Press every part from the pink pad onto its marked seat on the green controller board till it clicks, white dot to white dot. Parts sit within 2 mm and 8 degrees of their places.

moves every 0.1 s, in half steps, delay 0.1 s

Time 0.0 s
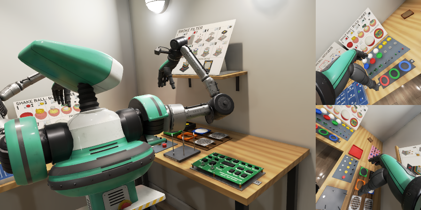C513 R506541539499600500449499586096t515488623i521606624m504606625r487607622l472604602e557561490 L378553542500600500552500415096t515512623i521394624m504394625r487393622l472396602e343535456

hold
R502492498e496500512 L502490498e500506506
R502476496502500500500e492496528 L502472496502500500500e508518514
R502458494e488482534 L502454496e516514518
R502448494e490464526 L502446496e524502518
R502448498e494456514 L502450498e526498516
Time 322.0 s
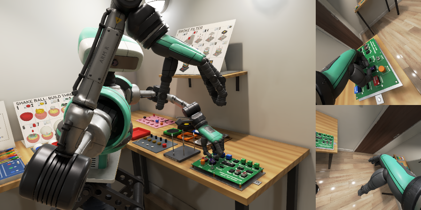C513 R511526367501600500600499506096t515488623i521606624m504606625r487607622l472604602e451549343 L546612475505600495434507575001t518466607i519444608m506456574r490459566l478461560e497557575

L500514502t500501499i500501499
L498518502t500499498i500503498m500500499r500500499l500500499
L498518502t500498500i499500500m500500501r499500500l501500500
L498518500t500500501i500501500m500501500
L500518500t501500501i501503499m500500498r500500498l500499498
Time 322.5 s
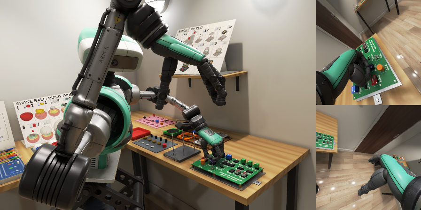C513 R511526367501600500600499506096t515488623i521606624m504606625r487607622l472604602e451549343 L546614475505600495434508575000t517461603i519445607m506456574r490459566l479461559e497559575

L500520502t501498500i501505498m500500497r500500497l501500497
L498520502m500500497r500500497l501500497
Lm500500497r500500497l501500497
Lm500500497r500500497
hold
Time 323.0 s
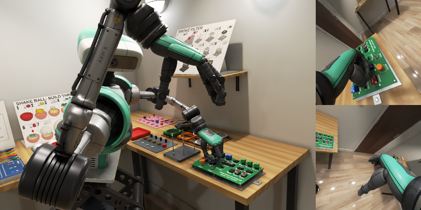C513 R511526367501600500600499506096t515488623i521606624m504606625r487607622l472604602e451549343 L546615475506600494434508575000t518461602i520448605m506457569r490460561l479461555e497559575

L500518500m500500497r500500497l500500498
hold
L500520500m500500497r500499497l500499498
L500522500
Lm500499497l500499499
Lr500499499l500499499
hold
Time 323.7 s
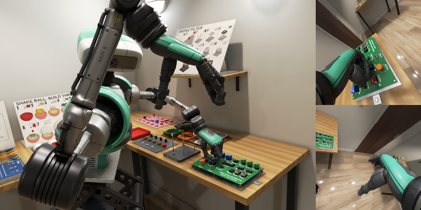C513 R511526367501600500600499506096t515488623i521606624m504606625r487607622l472604602e451549343 L546615475506600494434508575000t518461601i520448605m507456564r490459557l479459552e497559575

hold
L498524502r499499499l500499499
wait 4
L500508500t501499503i500501501m500500501l500501501
L502492498502500504500t500502504i499497502m500500502r500500502l501502503
L502488496496502512500t500509505i498489503m500501507r500502505l501502506
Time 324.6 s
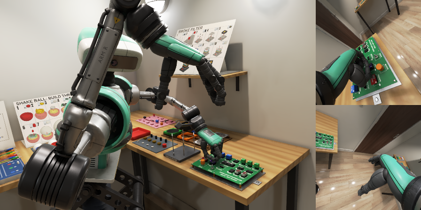C513 R511526367501600500600499506096t515488623i521606624m504606625r487607622l472604602e451549343 L546615475505600495434507575000t518460602i520448605m507456564r490457556l478459551e497559575

L500488496492506518500t500513504i498484502m500501509r501502509l501502507e504484498
L498488498492506518500t499511503
L500490498492506514500i499494500m500500504
L500496498494504508500t500502499l500500501
Ll500500501
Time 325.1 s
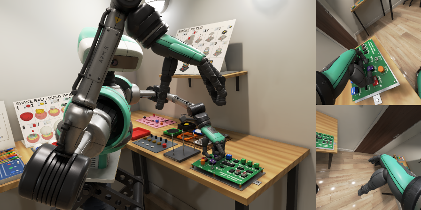C513 R511526367501600500600499506096t515488623i521606624m504606625r487607622l472604602e451549343 L546612474491599489437503577015t517474608i517431608m507457573r491460565l479461559e498557574

hold
hold
hold
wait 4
L502500498508500508500
L502502498516500514500
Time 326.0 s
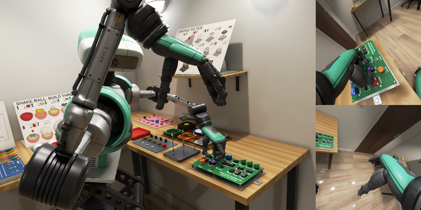C513 R511526367501600500600499506096t515488623i521606624m504606625r487607622l472604602e451549343 L546612474490599489437502578015t517474606i517431608m507457574r491460566l479461560e498557575

L502502496520500516500
L502502496520500516500
L504502496520500516500
L502504498518500516500
L502504496518500516500
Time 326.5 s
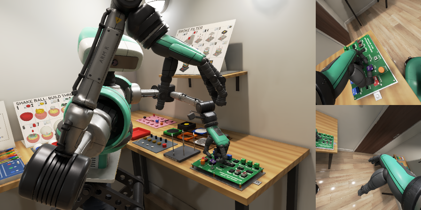C513 R511526367501600500600499506096t515488623i521606624m504606625r487607622l472604602e451549343 L546613474473596508439477575015t517474606i517431608m507457574r491460566l479461560e506554564

L502502496518500514500
L502502498512500508500
hold
hold
hold
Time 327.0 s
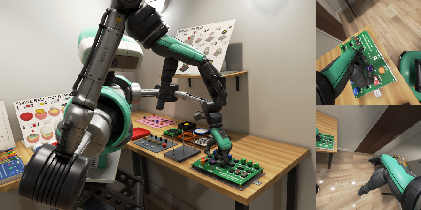C513 R511526367501600500600499506096t515488623i521606624m504606625r487607622l472604602e451549343 L546613474467593516440466573015t517474606i517431608m507457574r491460566l479461560e509553559

hold
hold
hold
L500500500
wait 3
L500504500
L498508502
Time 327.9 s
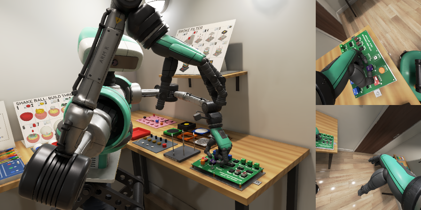C513 R511526367501600500600499506096t515488623i521606624m504606625r487607622l472604602e451549343 L546613474467593516440466573015t517474606i517431608m507457574r491460566l479461560e509553559

L498508502
L498504502
hold
hold
Lt500497500i500503500
Lt500495500i500505500
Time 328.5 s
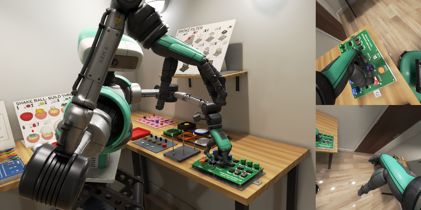C513 R511526367501600500600499506096t515488623i521606624m504606625r487607622l472604602e451549343 L546615474467593516440467573014t517474606i517432607m507457574r491460566l479461560e509553559

hold
Li500505500
Lt500501500i501505500
Lt500504500i501505500
Lt500501500i500501500
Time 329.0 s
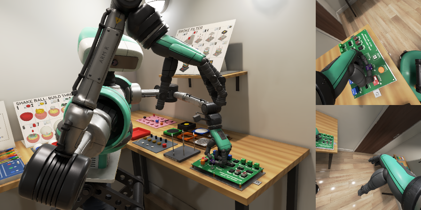C513 R511526367501600500600499506096t515488623i521606624m504606625r487607622l472604602e451549343 L546615474467593516440466573008t517470606i518438608m507457574r491460566l479461560e508553559

Lt500497499i500502498m500500498r500500499l500500498
Li500502498m500500497r500500497l501500497
Lt501496499i501504499m500500497
Lm500500497r499500497l501499497
Lm500500497r499500497
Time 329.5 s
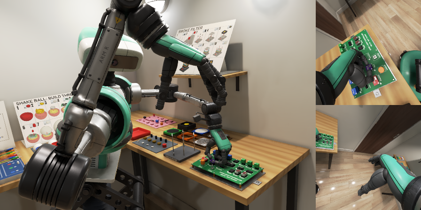C513 R511526367501600500600499506096t515488623i521606624m504606625r487607622l472604602e451549343 L546615474467593516440466573007t517470606i518438608m507457571r491460563l479461557e509553559

Li500505498m500500497r500500497l500500498
Lt500497498m500500497r500499497l500500498
hold
Lm500499498r500499498l500499499
L500500500
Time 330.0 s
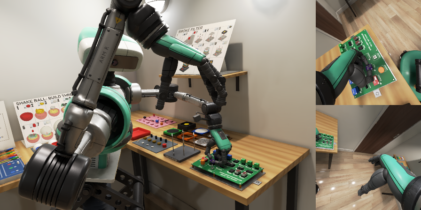C513 R511526367501600500600499506096t515488623i521606624m504606625r487607622l472604602e451549343 L546615474467593516440466573008t517470607i518438608m507456566r490459558l479460553e509553559

L502496498
L502492498
L502488498498500498500
L500490500490500492500
L498494502480500484500e478502540
L496496506474500478500
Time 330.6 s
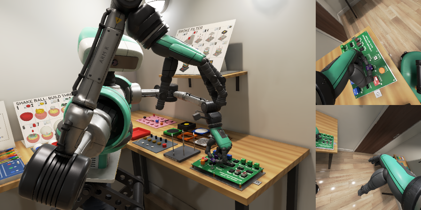C513 R512526367501600500600499506096t515488623i521606624m504606625r487607622l472604602e451549343 L546613474471595512439472574008t518470607i518438608m507456565r490459558l479459553e506553563

L494496506474500478500
L494496504474500480500
L496496504476500480500
L498498502486500488500
hold
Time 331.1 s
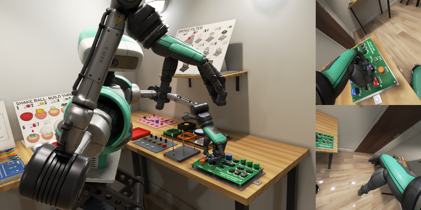C513 R511526367501600500600499506096t515488623i521606624m504606625r487607622l472604602e451549343 L546612474489599491437500578008t518470607i518438608m507456565r490459558l479459553e499556573

L500500500
hold
hold
hold
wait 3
L500502500498504502500
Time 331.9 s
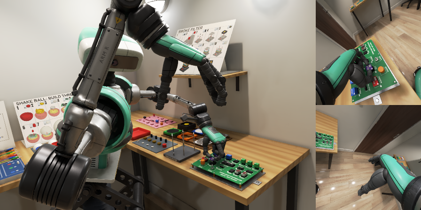C513 R511526367501600500600499506096t515488623i521606624m504606625r487607622l472604602e451549343 L546612474490599489437502578008t518470607i518438608m507456565r490459558l479459553e498557574

L500506502498506504500
L500506502498504504500
L500506500500502502500
L500506500
L500506500
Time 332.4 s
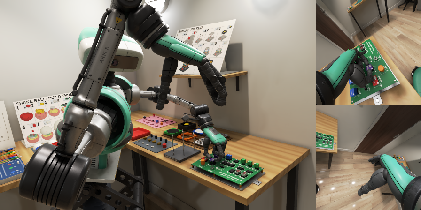C513 R511526367501600500600499506096t515488623i521606624m504606625r487607622l472604602e451549343 L546614474487599488439502580008t518470607i518438608m507456565r490459558l479459553e498558574

L500506500
L498506500t498498498i501505497m500500499r500499499l500499499
L498506500
hold
hold
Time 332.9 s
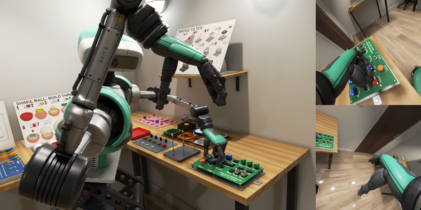C513 R511526367501600500600499506096t515488623i521606624m504606625r487607622l472604602e451549343 L546615474487599488439502580007t517469606i518438607m507456564r490458557l478459552e498558574

hold
L500504502
L500506502
L500508502
L498508502
L498510502
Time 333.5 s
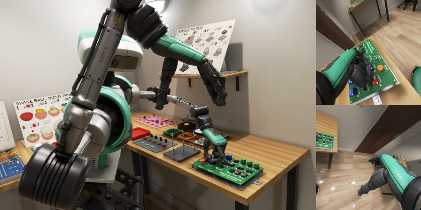C513 R511526367501600500600499506096t515488623i521606624m504606625r487607622l472604602e451549343 L546615474488599488439502580007t517469606i518438607m507456564r490458557l478459552e498558574

L498514502
L498516502
L498516502
L498518502
L498518502t500500501
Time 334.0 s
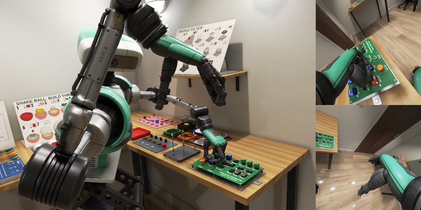C513 R511526367501600500600499506096t515488623i521606624m504606625r487607622l472604602e451549343 L546615474488599488439502580007t517468604i518437607m507456564r490458557l478459552e498559574

hold
hold
hold
Lt500498500i500502500
L498510502t500498500i500501500
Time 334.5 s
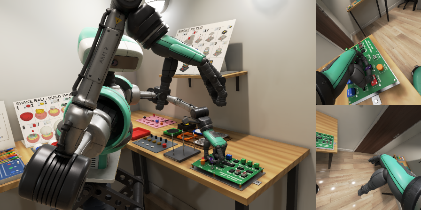C513 R511526367501600500600499506096t515488623i521606624m504606625r487607622l472604602e451549343 L546617474487599489439501580003t518467605i519442606m507456564r490458557l478459552e498559574

L498510502i500502500
L498512500t500498500
hold
L498514502t500499501
Lt500499501i500502501
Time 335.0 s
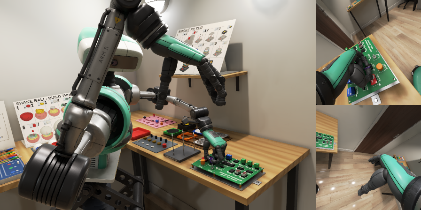C513 R511526367501600500600499506096t515488623i521606624m504606625r487607622l472604602e451549343 L545617475488599489439502580000t518464604i519444605m507456564r490458557l478459552e498559574

hold
hold
hold
L500506500t500499501i500502501
L500500498t500500501i500500501m500500502r500501502l501500501
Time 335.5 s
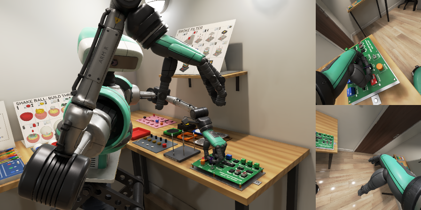C513 R511526367501600500600499506096t515488623i521606624m504606625r487607622l472604602e451549343 L546617475488599488439502580000t518464604i519445606m507456564r490458557l478459552e498559574

L500498498t499506502i499492502m500503504r500503504l501501504
Lt499509502i498487502m500501505r500500505l501502506
Lt499509502i498488501m500500504r500501504l500501503
Lt500507501i499493500m499499506l500500502
L500502500t500506501i500498500r500500502l500500502
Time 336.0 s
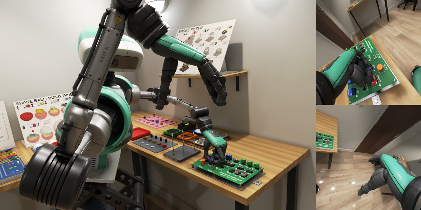C513 R511526367501600500600499506096t515488623i521606624m504606625r487607622l472604602e451549343 L546616474487599488439502580011t517471606i517433608m507457570r490460563l479460557e498559573

L500500500r500500502l500501502
L500492502i500501500r500500502
L498482502e500486504
L500476500t500499500
L500480500500500498500t500498500i500503500
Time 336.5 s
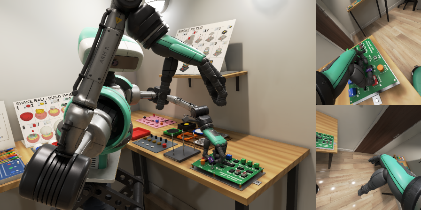C513 R511526367501600500600499506096t515488623i521606624m504606625r487607622l472604602e451549343 L546614474487599488439502580016t517476607i517433608m506457574r491460565l479461559e498557574

L500488500502500492500t500495500i501505500
L500492502506500482500t500495500i501505500
L500496502508498478500i501505500
L498500502508498480500t500497500i500505500
L498502502506500488500i500505500
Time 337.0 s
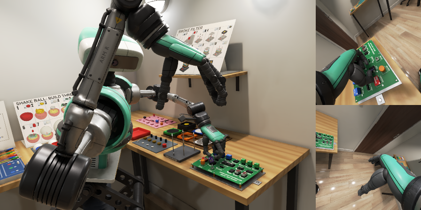C513 R511526367501600500600499506096t515488623i521606624m504606625r487607622l472604602e451549343 L546611475500600493439506579007t517470607i518439608m506457574r491460565l479461559e498556575

Lt500497500i500504500
L500502500t500497500
Lt500496500
L500508500t500496500
L500516500
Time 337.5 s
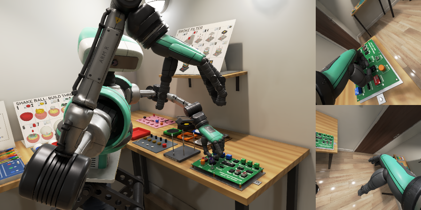C513 R511526367501600500600499506096t515488623i521606624m504606625r487607622l472604602e451549343 L546612475504600494440507580000t518465607i518443608m506457574r491460565l479461559e497556575

L500518500t500500499i500503499
L500518500t500498498i501505498m500500498r500500498l500500498
L500514502t500502500i500501500m500500501r500500501l500500501
L498512502t500499499i500501499m500499500r499500500l501500500
L498510502t500499501i500498501m500499502r500500501l500500501
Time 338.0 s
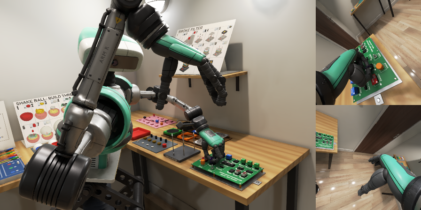C513 R511526367501600500600499506096t515488623i521606624m504606625r487607622l472604602e451549343 L546616475504600494440507580000t518463605i519446607m506457573r491460565l479461558e497558575

Li500498501r500500501
L500508500t500500501i500499501
Lt500498499i500502499m500500499r500500499
Lt501496498i501505498m500500497r500500497l501500497
Lt501495498i501505498
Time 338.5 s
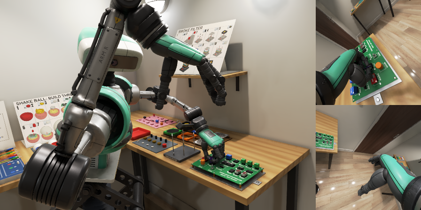C513 R511526367501600500600499506096t515488623i521606624m504606625r487607622l472604602e451549343 L546616475504600494440507580000t517463605i519445607m506456574r490460565l478461559e497558575

Lm500500497r500500497
L498508500m500500497r500500497l501499497
L498510500t500496499m500500497r500500497
Lt500497499i500502499m500500497r500500497l500500498
Lt500498500m500500497r500500497l500500498
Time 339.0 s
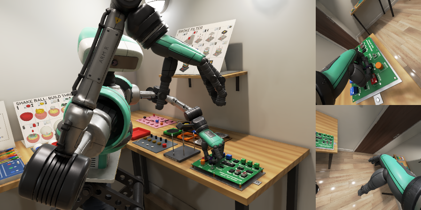C513 R511526367501600500600499506096t515488623i521606624m504606625r487607622l472604602e451549343 L546617475504600494440507580000t518462605i520447606m506456569r491460560l479460554e497558575

Li500501500m500500497r500499498l500499498
Ll500499499
Lt501499500r499498500
Ll500500501
Li500500501m500500501r500499501
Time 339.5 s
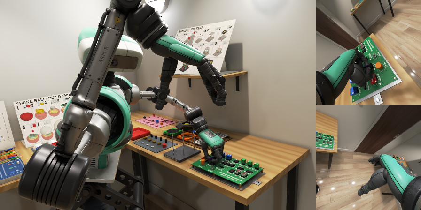C513 R511526367501600500600499506096t515488623i521606624m504606625r487607622l472604602e451549343 L546617475504600494440507580000t517462605i519447606m506456565r490458558l479459553e497558575

L498512500t500500501m500500502r500500502l500500502
L498514502
Lm500501502
Lr500500501l501501501
Lm500500503
